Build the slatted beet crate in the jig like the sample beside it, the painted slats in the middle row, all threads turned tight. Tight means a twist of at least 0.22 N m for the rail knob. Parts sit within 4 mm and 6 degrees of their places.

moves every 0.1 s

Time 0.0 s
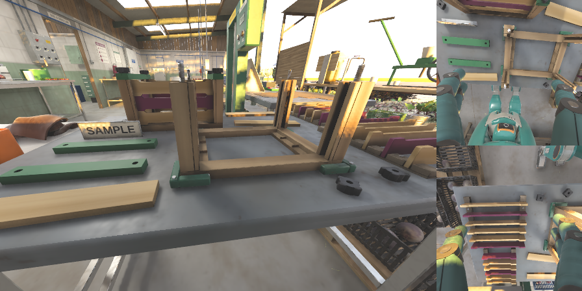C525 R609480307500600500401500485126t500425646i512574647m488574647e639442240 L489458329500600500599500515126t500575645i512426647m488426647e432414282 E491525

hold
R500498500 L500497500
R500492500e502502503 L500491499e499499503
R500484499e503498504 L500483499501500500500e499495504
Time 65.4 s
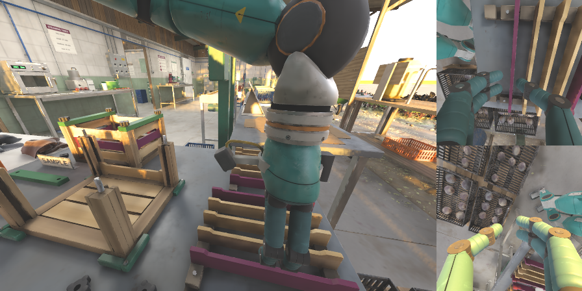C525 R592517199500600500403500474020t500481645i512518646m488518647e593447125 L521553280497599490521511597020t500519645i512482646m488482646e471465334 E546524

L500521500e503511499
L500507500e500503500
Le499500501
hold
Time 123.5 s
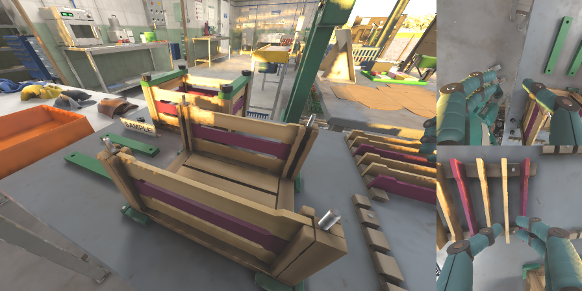C538 R612548301495599490461489409020t500481645i512518647m488518646e636454245 L415510268500600500529500596039t500529645i512473646m488472647e367438212 E495538

R500514500
hold
R500499500
hold
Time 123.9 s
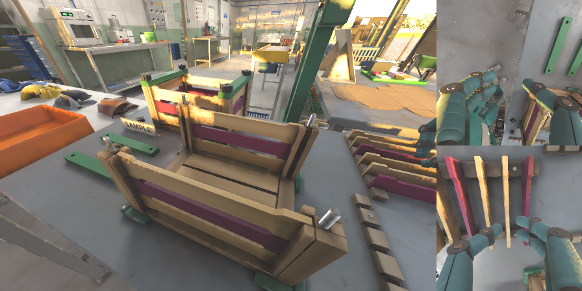C538 R612550301495599490461489409020t500481645i512518647m488518646e636456246 L415510268500600500529500596039t500529645i512473646m488472647e367438212 E495538

R500505499
R500513499500501500500
R500518499
R500519499500501500500
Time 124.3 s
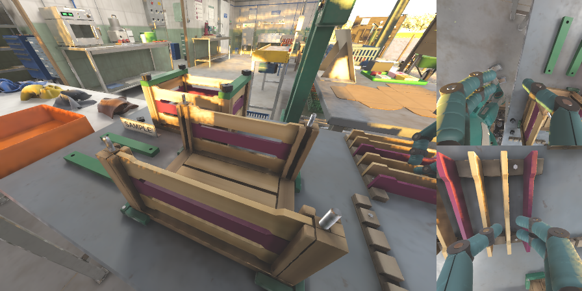C538 R612555301495599490460489409020t500481645i512518647m488518646e636458247 L415510268500600500529500596039t500529645i512473646m488472647e367438213 E495538

R500518499t500504500i500495500m500496500
R499517500
R500512500t500504500i500495500m500496500
Rt500504500i500495500m500496500
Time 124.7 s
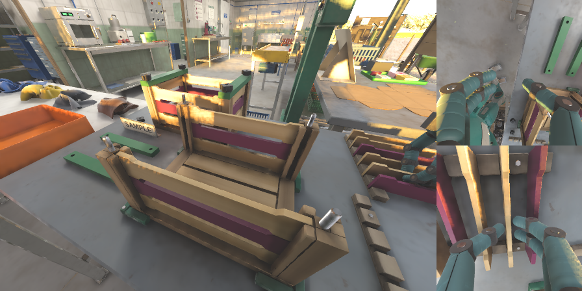C538 R612561300495599490459489409012t500485645i512513647m488515646e635462248 L415510268500600500529500596039t500529645i512473646m488472647e367438212 E495538

R500501500t500504500i500495500m500496500
Rt500504500i500495500m500496500
Rt500504500i500495500m500496500
Rt500499500i500500499m500496500
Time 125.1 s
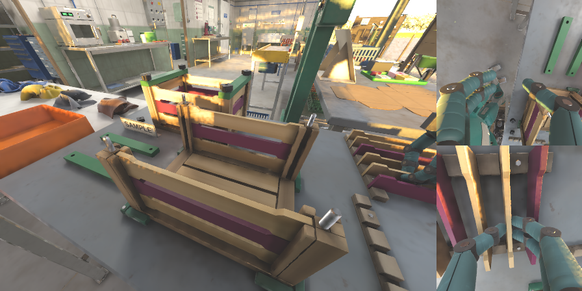C538 R612561300495599490459489409005t500488646i512510648m488511647e635462249 L415510268500600500529500596039t500529645i512473646m488472647e367438212 E495538

Ri500500499m500495500
R500494500t500512495i500489496m500493497
R500482500t500525487i500480491m500485492
R500470501t500532480i500475487m500479488
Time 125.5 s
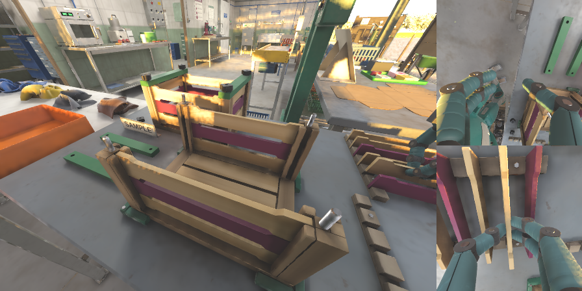C538 R612556300496599490459489409002t500489645i512508646m488509646e636460247 L415510268500600500529500596039t500529645i512473646m488472647e367438212 E495538

R500461500m500478488
R500454500t500529482
R501449500i500475486
R498447500499498500500
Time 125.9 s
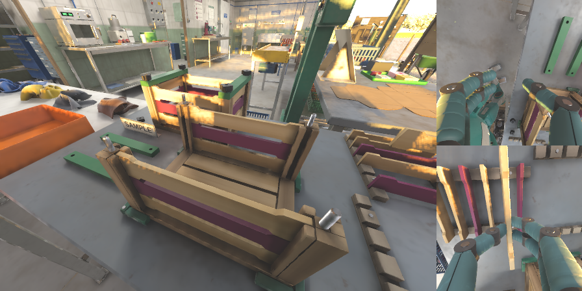C538 R612535301496599491460490409001t500490644i512508646m488509646e637451242 L415510268500600500529500596039t500529645i512473646m488472647e367438212 E495538

R493447498499495500500
R484453496500491500500
R476462494500486500500
R470474492500483500500
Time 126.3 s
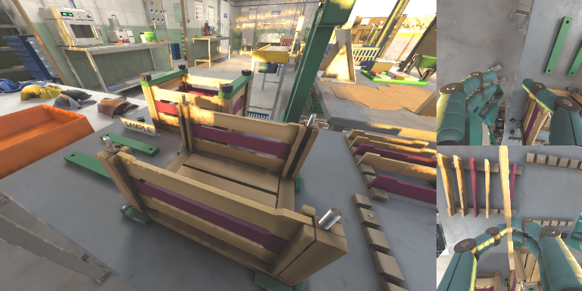C538 R604517298497599490475490404001t500490644i512508646m488509646e637445239 L415510268500600500529500596039t500529645i512473646m488472647e367438213 E495538

R468485492499481500500
R469493492499482500500
R471498492500483500500e495500513
R471500492500483500500
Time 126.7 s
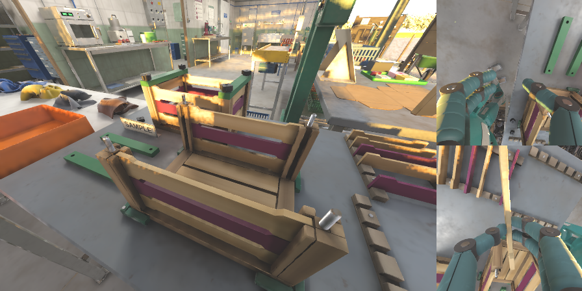C538 R590514295501599489502489401001t500490644i512508646m488509646e635446243 L415510268500600500529500596039t500529645i512473646m488472647e367438212 E495538

R469500492500482501500
R468500491500482501500
R469499491500481500500
R469500491500481500500
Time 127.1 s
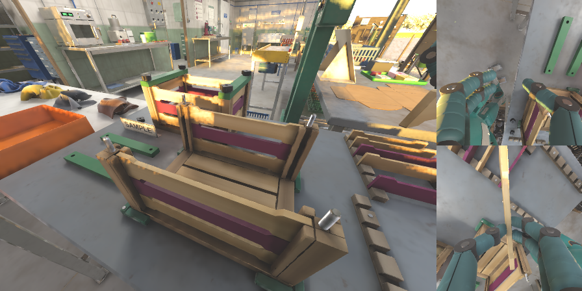C538 R577514292503599490530489405001t500490644i512508646m488508646e633448251 L415510268500600500529500596039t500529645i512473646m488472647e367438213 E495538

R468500492500482500500
R468500492500482500500
R468500491500481501500
R468500491499481501500
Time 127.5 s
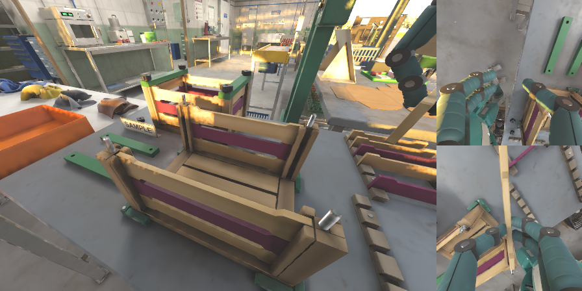C538 R562514288506599491555489417001t500490644i512508646m488508646e627451261 L415510268500600500529500596039t500529645i512473646m488472647e367438213 E495538

R468500491499482500500e480504526
R468500491500482500500
R469500491500481500500
R469500491500481500500
